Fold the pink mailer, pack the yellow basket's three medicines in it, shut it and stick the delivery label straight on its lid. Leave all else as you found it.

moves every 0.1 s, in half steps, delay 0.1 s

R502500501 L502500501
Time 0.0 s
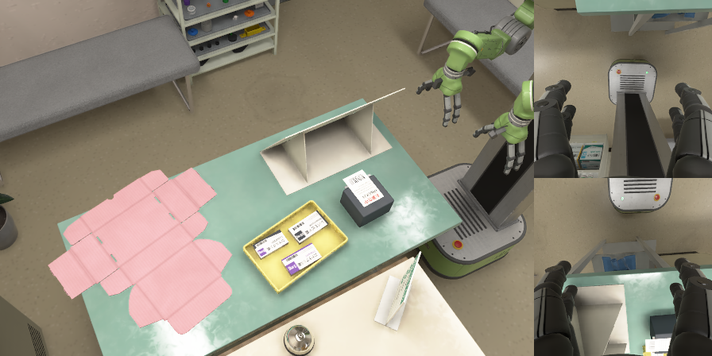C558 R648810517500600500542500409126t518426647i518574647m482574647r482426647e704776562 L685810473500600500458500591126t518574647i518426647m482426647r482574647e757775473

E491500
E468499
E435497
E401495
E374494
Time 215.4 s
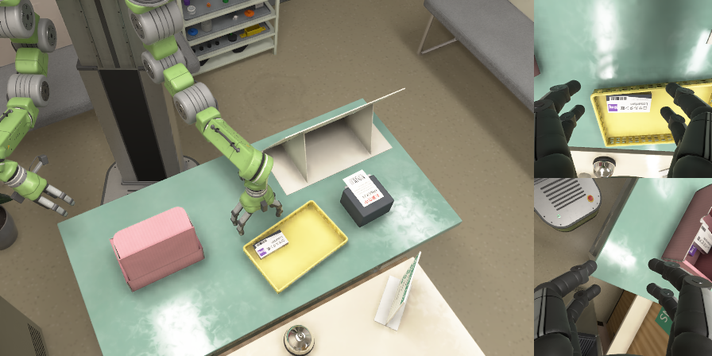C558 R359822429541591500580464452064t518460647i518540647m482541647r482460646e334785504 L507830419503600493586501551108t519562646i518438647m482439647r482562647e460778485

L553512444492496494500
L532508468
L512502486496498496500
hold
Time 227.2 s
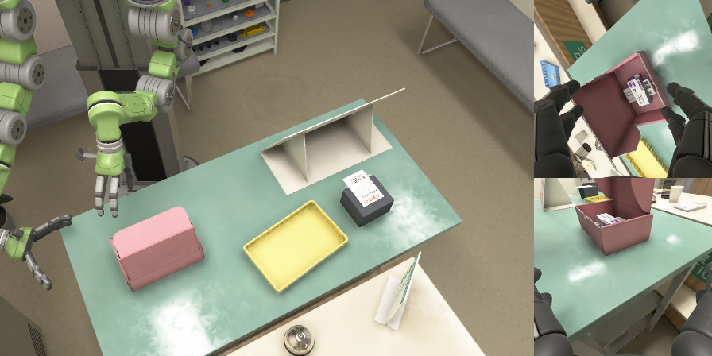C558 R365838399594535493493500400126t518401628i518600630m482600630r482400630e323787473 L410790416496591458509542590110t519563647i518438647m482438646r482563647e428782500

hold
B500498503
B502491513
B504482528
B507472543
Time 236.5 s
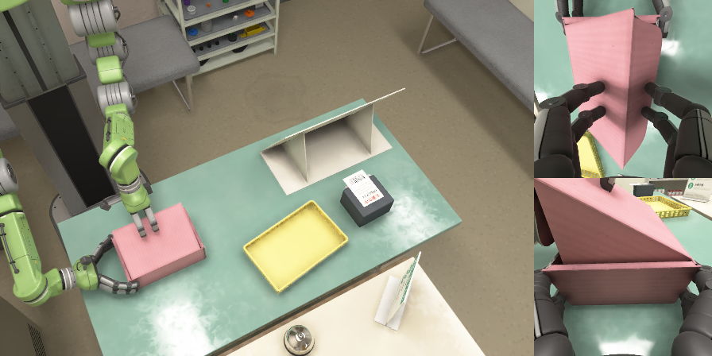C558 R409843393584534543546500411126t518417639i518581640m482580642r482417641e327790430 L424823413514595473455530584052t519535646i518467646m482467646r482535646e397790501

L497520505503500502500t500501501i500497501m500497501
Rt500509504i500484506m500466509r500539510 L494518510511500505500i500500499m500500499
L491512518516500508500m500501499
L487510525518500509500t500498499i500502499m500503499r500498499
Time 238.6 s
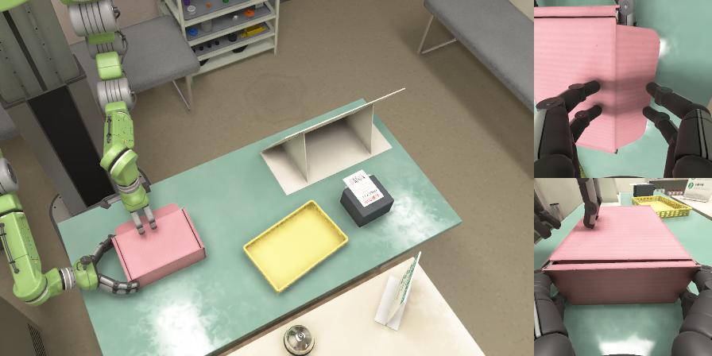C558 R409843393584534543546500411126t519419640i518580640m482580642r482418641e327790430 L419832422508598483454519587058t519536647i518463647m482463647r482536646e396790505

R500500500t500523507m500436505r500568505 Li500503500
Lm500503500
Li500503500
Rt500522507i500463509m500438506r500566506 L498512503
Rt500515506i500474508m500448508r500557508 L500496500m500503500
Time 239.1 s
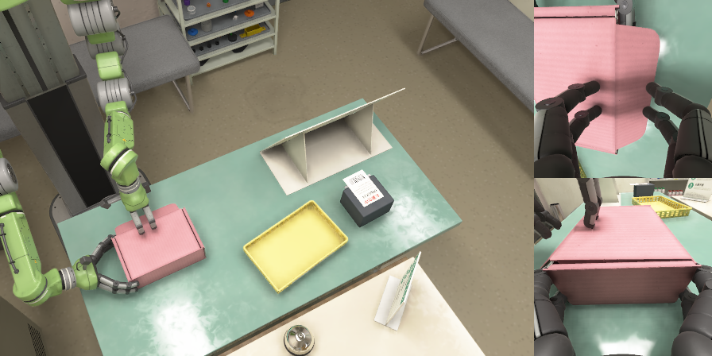C558 R409843393584534543546500411126t519419639i518579640m482580642r482418641e327790430 L419832422508598483454519587058t519536647i518463646m482463646r482536646e396791505

Rt500510504i500482507m500456509r500549509 L504478493510502504500i500504500
Rt500507503i500487506m500461509r500544510 L507456488511502505500m500503500
Rt500505503i500490505m500464509r500541510 L508444486510500506500m500500501
Rt500503502i500491504m500466509r500538510 L508446486508500505500m500499500
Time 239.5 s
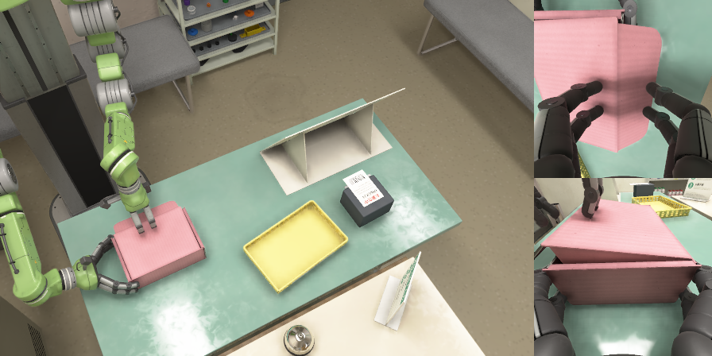C558 R409843393584534543546500411126t519417639i518581640m482580642r482418641e327790430 L420825420505599489455512588054t519536647i518466646m482466647r482536646e398785499

Rt500503502i500491504m500468509r500536510 L510450485508500505500i500499500
Ri500492504m500469509r500534510 L509456482510500504500m500499500
Rt500503502i500492504m500470509r500533510 L508462484510500504500i500498500
Rt500503501i500493503r500532509 L506474490
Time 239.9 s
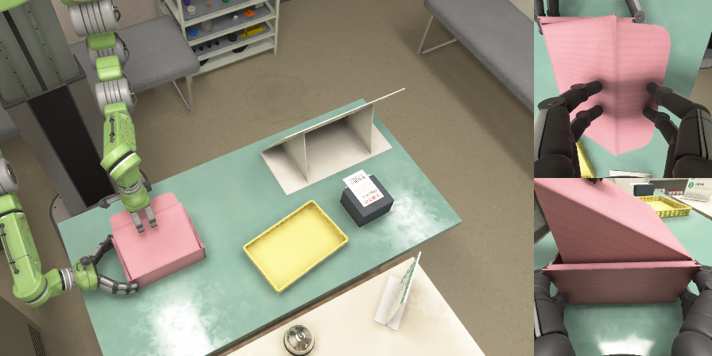C558 R409843393583534543546500411126t519416639i518582639m482580642r482417641e327790430 L422816417502600496454505589055t519536647i518466646m482464647r482536646e400775491

Rt500503501 L502488497502500501500
Rm500471508r500531509 Li500499500
hold
Rt500502501
hold
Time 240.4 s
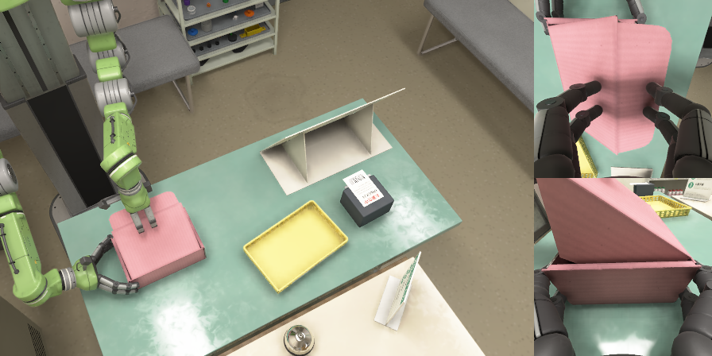C558 R409843393584534543546500411126t519416638i518582639m482580642r482417641e327790430 L422814416502600497454504589056t519536647i518464646m482464647r482536646e401774489

Ri500494503 L501500503
Rr500530509
L501500503
hold
hold
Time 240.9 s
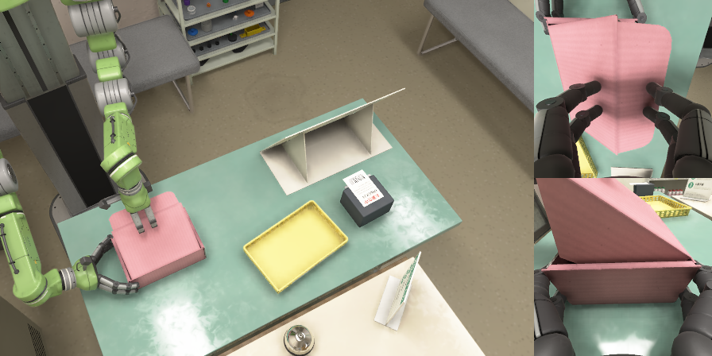C558 R409843393584534543546500411126t519416638i518582639m482580642r482417641e327790430 L422815416502600497454504589056t519536647i518464646m482464647r482536646e401774490

L500508496489500495500
L503516488480500490500
L506518487477500488500
L507516488479500489500
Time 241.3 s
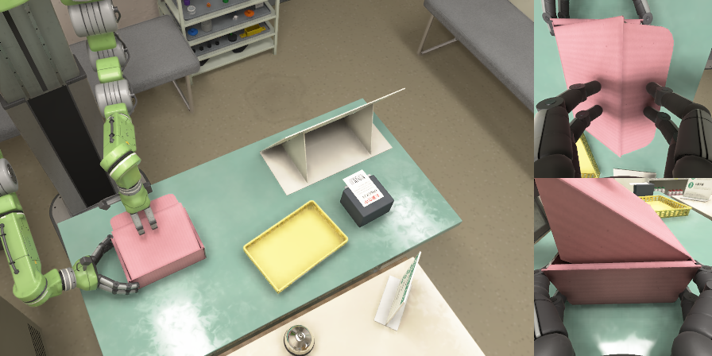C558 R409843393584534543546500411126t519416638i518582639m482580642r482417641e327790430 L423817414506599488455513588056t519536647i518464646m482464647r482537647e399780493

L507518488484500492500r500498500
L508520486489500495500t500499500r500497500
L508522486492500497500t500498500
L507520488495500497500t500497500r500496500
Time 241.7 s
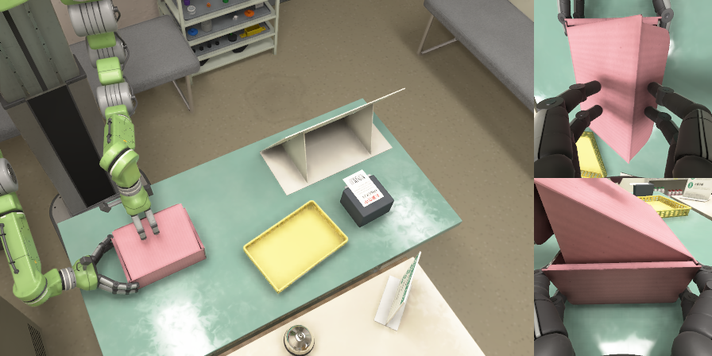C558 R409843393584534543545500411126t519416638i518583639m482580642r482417641e327790430 L425821411511597478456524586058t519538647i518464646m482464647r482538647e399785495

L504512493t500496500
Ri500492504 L500506496r500494500
Lt500494500
Lt500493500r500493500
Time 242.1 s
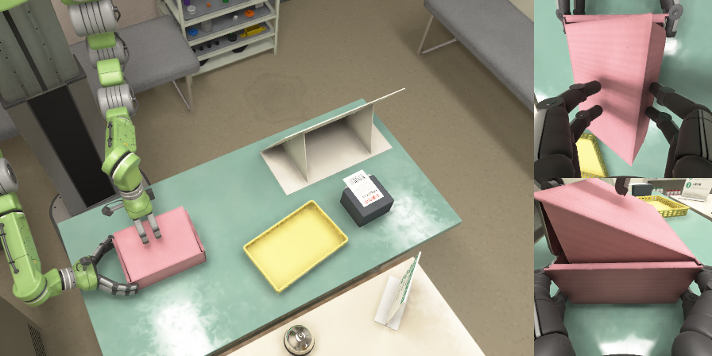C558 R409843392584534542544500410126t519417639i518584638m482582641r482419641e327790430 L425823410512597478456525586059t518539647i518464646m482464647r482539647e399786495

L500502500t500497500i500495500m500495500r500498500
L497498505502498501500t500504500i500489500m500489500r500505500
L493494512505498503500t500512500i500484500m500484500r500512500
L489490517508500505500t500520499i500482500m500482500r500520500e503492495
L490490520508500505500t500526498i500482500m500482500r500526499e501494494
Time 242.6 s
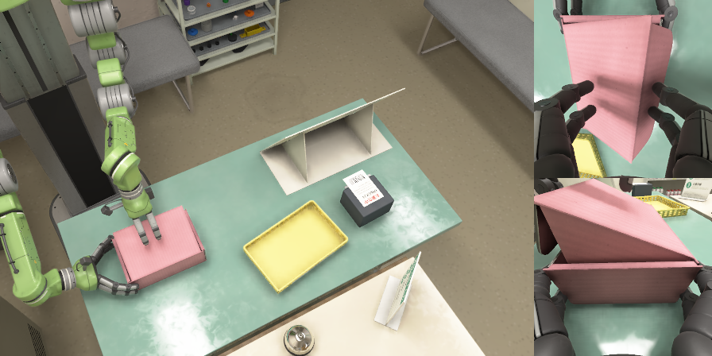C558 R409843393584534542545500411126t519417639i518584638m482581641r482418641e327790430 L424822412510598481455521587086t518551647i518449647m482449647r482550647e399785495

L492490516507500504500t500520499i500482500m500483500r500522499
L493492515507500504500t500510500m500488499r500512499
L495496511507500504500t500501501r500502500
L496498510508500503500
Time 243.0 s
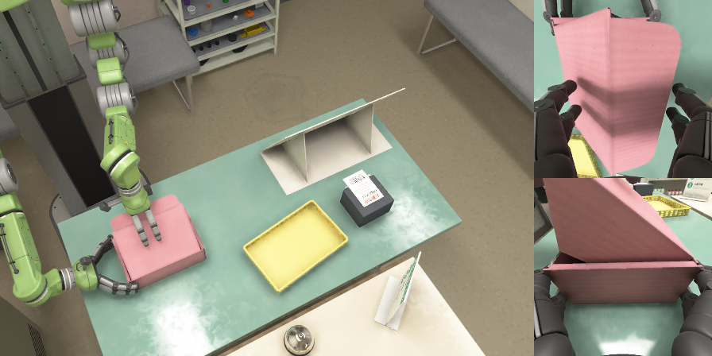C558 R409843393584534543545500411126t519417639i518584639m482581641r482418641e327790430 L423821415506599486455515588122t518570646i518432647m482433647r482570646e399783494

L497498508506500501500
L497500508505500503500
L497500508
L497500508503500502500
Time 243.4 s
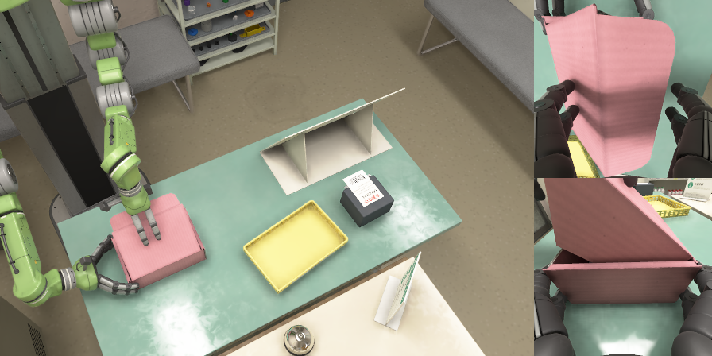C558 R409843393584534543546500411126t519417639i518584639m482581642r482418641e327790430 L422821416505599490455511588122t518569647i518431647m482431646r482569647e399782494

L497502505
L498504503i500501500
L499508502
L499508502
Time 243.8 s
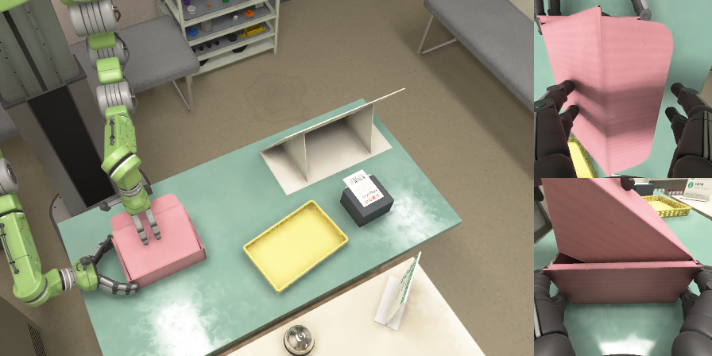C558 R409843393584534543546500411126t519417639i518584639m482581642r482418641e327790430 L422822416504599491455510589121t518569647i518432647m482431646r482569647e399782494

hold
hold
hold
L503500495t500495500m500506500r500495500
L506502490
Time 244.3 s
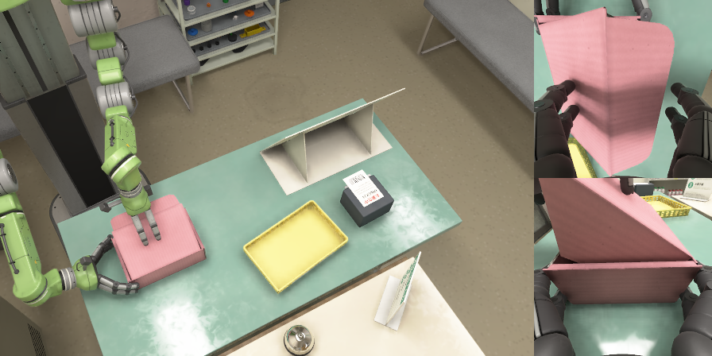C558 R409843393584534543546500411126t519417639i518584639m482581641r482418641e327790430 L422822416504599491455510589120t518567647i518432647m482433646r482567647e400782493

L506506490492500495500m500506500r500495500
L505510492482500491500t500498500m500499500r500496500
L506512490484500492500t500498500
Rm500471509 L510512485t500502500i500502501m500503501r500499500
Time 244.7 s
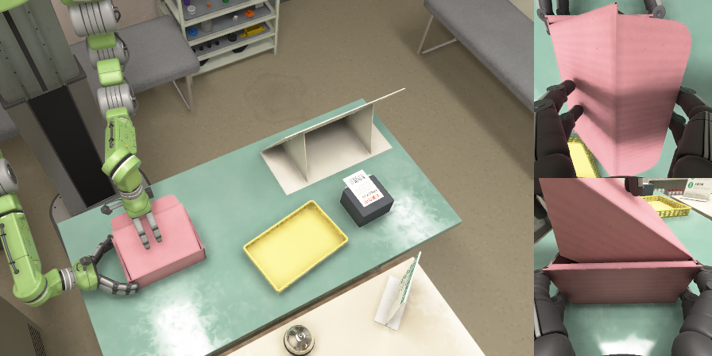C558 R409843393584534543546500411126t519417639i518583639m482581642r482418641e327790430 L423824413509598483455519587116t518563647i518432647m482435646r482561647e399786495

L510510480t500487502i500524504m500527502r500478502
L510510480503500502500t500470502i500548501m500549497r500455498
L507506488t500461499i500557494m500557491r500445492
Lt500475499i500546496m500547494r500462495
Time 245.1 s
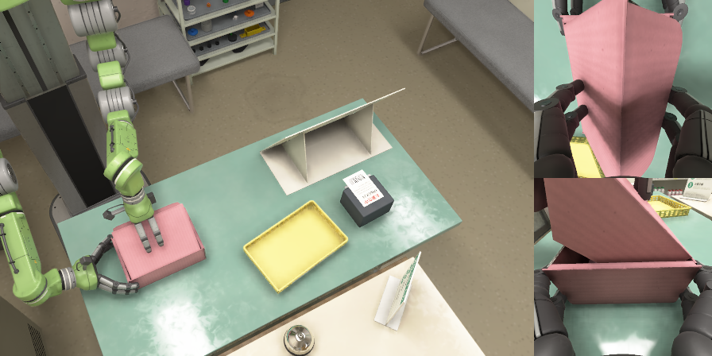C558 R409843393584534543546500411126t519416638i518582639m482580642r482417640e327790430 L426823408510597480455522586077t518541649i518448649m482450647r482535648e400785492

Ri500494503 Lt500496500i500529499m500532498r500485498
Ri500496502m500476507 Lt500512501i500513501m500516501r500505502
Lt500517500i500502501m500506502r500515502
Ri500497502 Lt500515500i500495501m500499502r500516501
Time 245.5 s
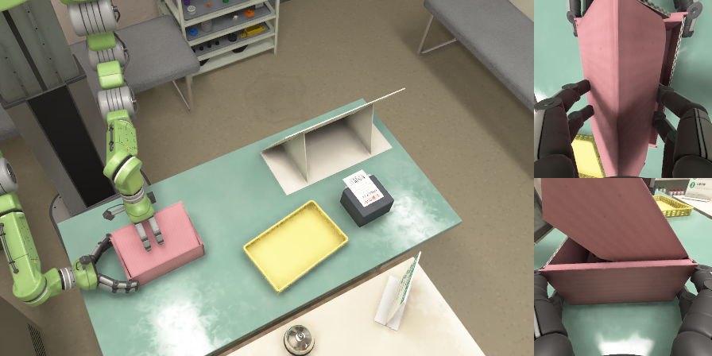C558 R408843394583534544546500411126t519414637i518580640m482578643r482415639e327790430 L426824408511597478454525586080t519547649i518451649m482453647r482539649e400786493

Lt500512499i500491499m500495501r500513499
Lt500507499i500492499m500495500r500508499
Ri500495502 Lt500506499i500493499m500496500r500507499
Rm500474507 Lt500504499i500494499m500497500r500506499
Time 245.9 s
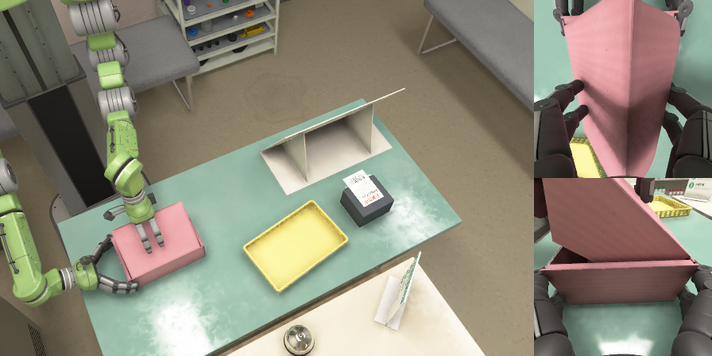C558 R409843393583534543546500411126t519415638i518582640m482579643r482416640e327790430 L426826409509598481455521587104t519560648i518440648m482443647r482554648e400786492

Lt500504499i500495499m500497500r500505499
Li500498499m500498500r500503499
Li500498500r500502500
Li500501500r500499500
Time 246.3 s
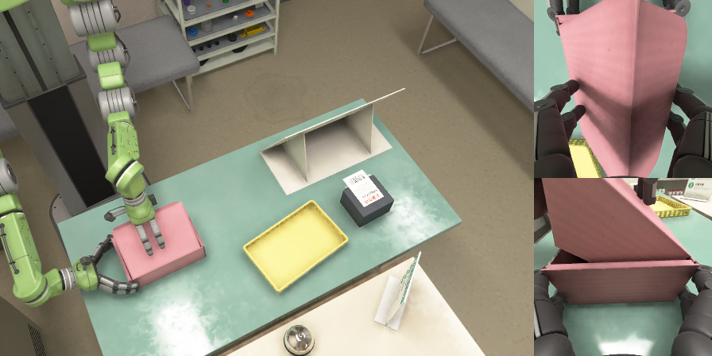C558 R409843393583534543546500411126t519416638i518582640m482579643r482416640e327790430 L426826409508598483455519587113t519565647i518436647m482440647r482560647e400786492

Lt500495502i500507502m500504501r500492502
Lt500489502i500515503m500517502r500485502
L497498505t500483502i500524502m500527501r500475501
L493492515498500499500t500483501i500528501m500532500r500474500
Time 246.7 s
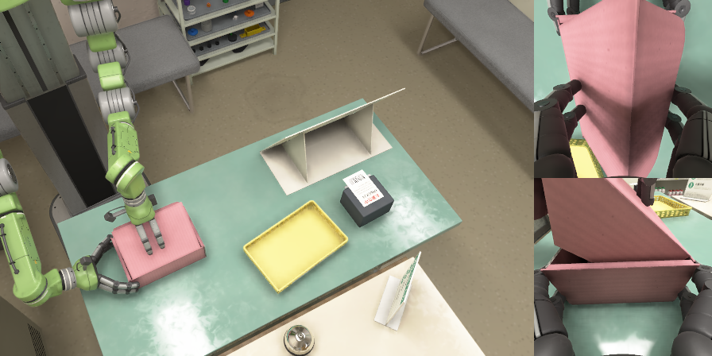C558 R409843393583534543546500411126t519415638i518581640m482579643r482416640e327790430 L426826409508598483455519587098t519555649i518441649m482443647r482551648e400785492

Rt499503502 L487486525498500499500t500491501r500482500
Rm500476507 L481480535t500501500i500514501m500517500r500494500
Rt500505503m500481505r500531510 L477478537507502504500t500508500i500505501m500507501r500503501
Ri500487505m500498501 L480482532516504508500t500512497i500494497m500489498r500518497
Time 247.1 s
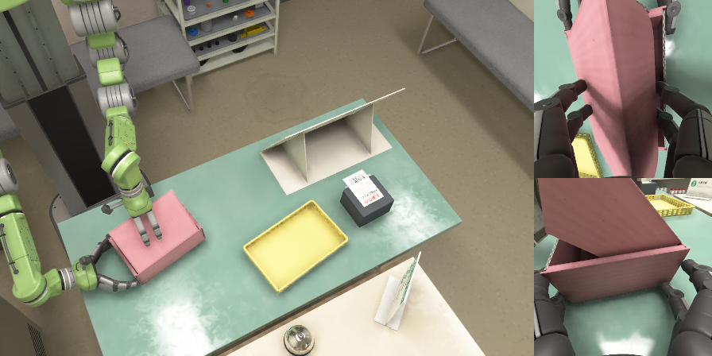C558 R408844394583534544547501412126t518417639i518577642m482557649r482423643e327790430 L423821414510598481453521586089t519550649i518445649m482450648r482546649e398785497

Rt501514507i500482507m500495502r500523508 L485486524520506510500t500510497i500493496m500487498r500520496
Rt500519509i500477509m500488503r500526508 L492492514i500496497m500489498r500516496
Rt500520509i500480507m500485502r500525506 Li500502499r500508498
Rt500516505i500482504m500485498r500524501 Lt500501500i500505501m500501501
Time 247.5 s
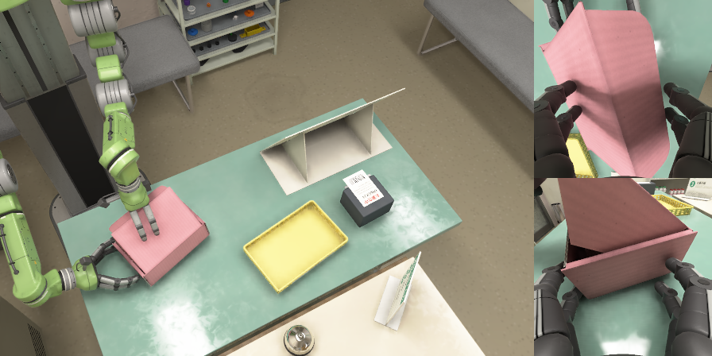C558 R409844393583534544546501411104t518436648i518556650m482548652r482446651e327790430 L421819417505599488454513588108t519560646i518436645m482435645r482566645e399782496

Rt500512502i500486501m500489497r500516498 Li500504501m500504501r500496501
R498498503500500500500t500509500i500489499m500493497r500512497 L498498503500500500500i500504501r500494501
R498496503t500514498i500486496m500489496r500514496 Li500504501r500494501
Rt500517496i500484494m500486495r500516495 L500500504502500501500i500504501m500502500r500496501
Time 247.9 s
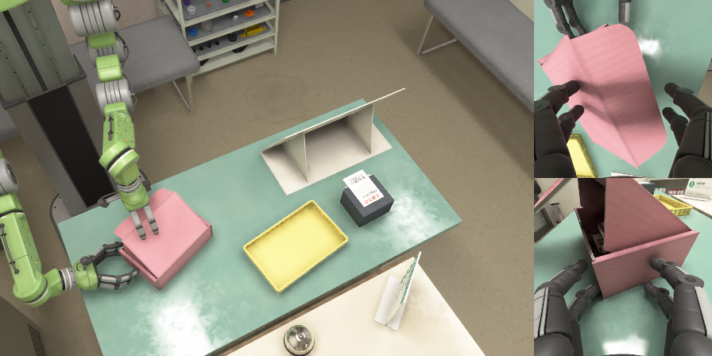C558 R409843393583534543546501411073t518451650i518540650m482535648r482462649e327790430 L421819418505599489454512588106t519560647i518438646m482438646r482562646e399781495

R501496503498500499500t500516496i500486494m500487495r500516495
Rt500511497i500493497m500492498r500510497 Li500503501
Rt500510499i500494499m500494500r500509499 Li500503501
Rt500508499i500495499m500495500r500508499
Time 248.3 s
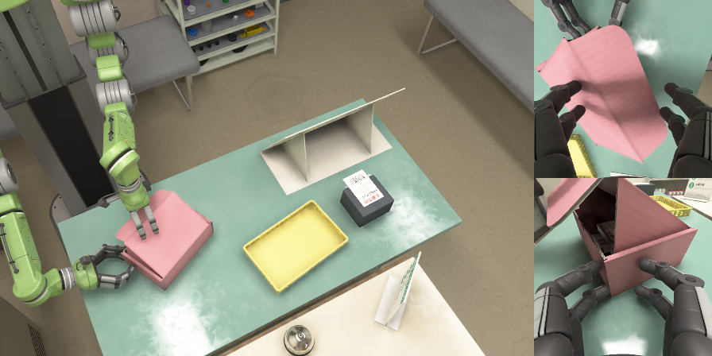C558 R409843393583534543546500411043t518468646i518528645m482522644r482475645e327790430 L421819418505599490454511588104t519560647i518440646m482440646r482560646e399781495

Rr500506500
Rt500505499i500494499m500496500r500506499 L499498502i500502501
Rt500504500m500496500r500505500
Rt500502500i500497500m500498500r500503500 Li500501501
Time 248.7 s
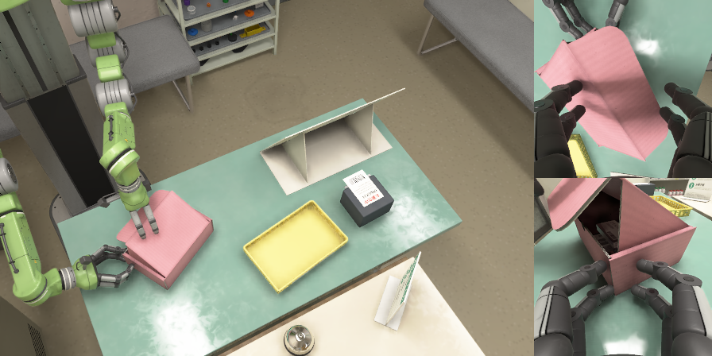C558 R409843393583534543546500411033t518474645i518524645m482517644r482481645e327790430 L421819418505599490454511588103t519560647i518441647m482440646r482560646e399781495

Rt500499500i500501500m500501500r500499500
Rt500497500i500503500m500503500r500497500
Rt500496500i500504500m500504500r500496500
Rt500494501i500507501m500510501r500490501 Li500500499
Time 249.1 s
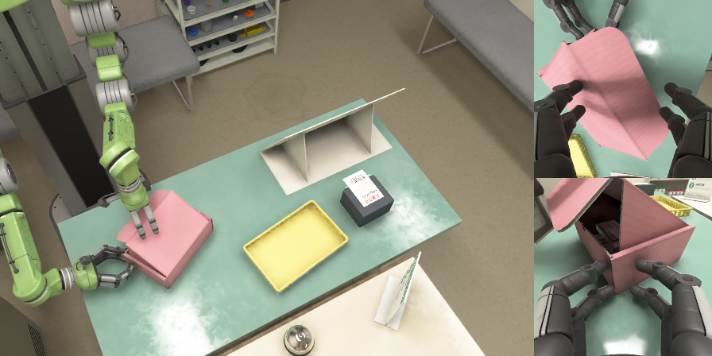C558 R409843393583534543546500411037t518472645i518525645m482518644r482479645e327790430 L421819418505599490454511588103t519560647i518441647m482440646r482560646e399781495

Rt500489501i500512501m500518502r500484501 L499500502501500498500
Rt500484501i500516501m500522502r500480501 Li500499499
Ri500514501m500518501r500483501 Li500499500
Rt500494500m500511500
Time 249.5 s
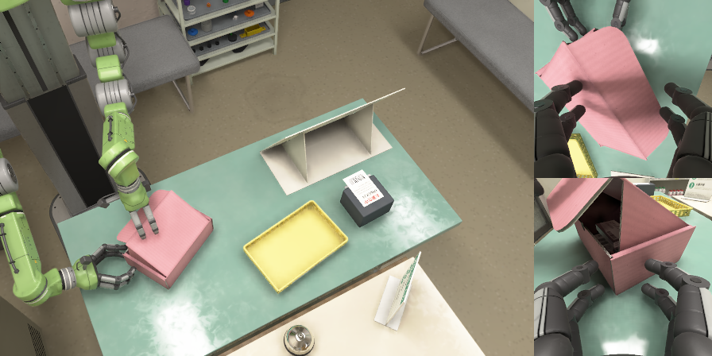C558 R409843393583534543546500411067t518457647i518540646m482539646r482460647e327790430 L421819418505599490454511588104t519560647i518440646m482440646r482560646e399781495

Rm500506500
Ri500502500
hold
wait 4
R493496500498498499500 L500490504499498502500
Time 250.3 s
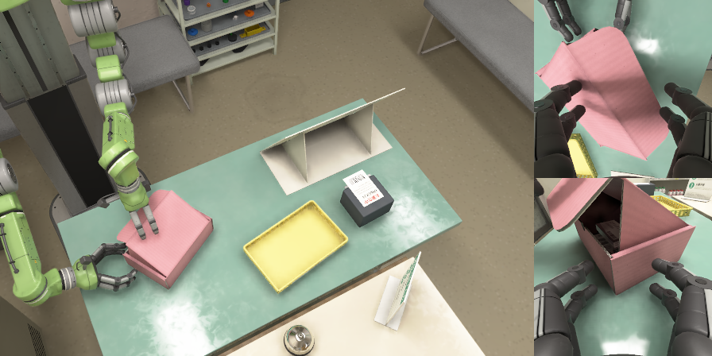C558 R409843393583534543546500411073t518456647i518544647m482545646r482456647e327790430 L421819418505599490454511588104t519560647i518440647m482440646r482560646e399781495

R473486495491490499500 L501466503499494506500
R454476490483482501500 L505446503496488514500
R442470495475474503500 L519438507494480525500
R443468509468466502500 L535446512493472531500e535468496
